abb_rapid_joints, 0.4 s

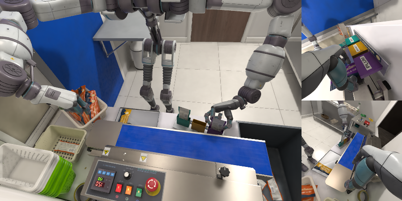R joints 126 31 -105 78 -46 74 123, 745 -68 395, -11 -13 -98, -16 98 -11, 48, tips 21 11 154, 21 105 155, 9 54 93. L joints 94 95 -126 103 36 47 -60, 507 518 112, 97 -9 -21, 10 99 2, 34, tips 24 -21 140, 24 -94 139, 9 -56 79. Torso joints 493. Base. Camera 985 414 916, -55 -29 -79, -32 94 -12
T_ROB_R: MoveAbsJ [125.9,31.5,-105.1,77.9,-46.5,74.4,122.6], vmax, fine, tool0;
T_ROB_R: g_MoveTo 48.2;
T_ROB_R: Set_thumb [21.3,11.0,153.5];
T_ROB_R: Set_index [21.2,104.9,154.8];
T_ROB_R: Set_middle [9.0,54.2,92.7];
T_ROB_L: MoveAbsJ [94.3,94.6,-126.0,103.2,36.1,46.9,-60.0], vmax, fine, tool0;
T_ROB_L: g_MoveTo 33.7;
T_ROB_L: Set_thumb [24.1,-20.6,139.6];
T_ROB_L: Set_index [23.7,-93.6,138.9];
T_ROB_L: Set_middle [8.8,-55.8,79.2];
Set_torso [493.2];
Set_base [0.0,0.0,0.0];

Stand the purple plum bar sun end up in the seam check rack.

T_ROB_R: MoveAbsJ [126.1,31.5,-105.0,77.7,-46.5,74.5,122.7], vmax, fine, tool0;
T_ROB_R: g_MoveTo 48.7;
T_ROB_R: Set_thumb [21.2,11.0,153.6];
T_ROB_R: Set_index [21.6,104.6,155.1];
T_ROB_R: Set_middle [9.0,54.2,92.9];
T_ROB_L: MoveAbsJ [88.5,93.0,-121.8,102.0,38.5,48.0,-62.3], vmax, fine, tool0;
T_ROB_L: g_MoveTo 18.6;
T_ROB_L: Set_thumb [24.1,-30.2,137.6];
T_ROB_L: Set_index [24.7,-85.1,136.9];
T_ROB_L: Set_middle [8.8,-55.8,79.5];
Set_torso [492.2];
Set_base [0.0,0.1,0.0];
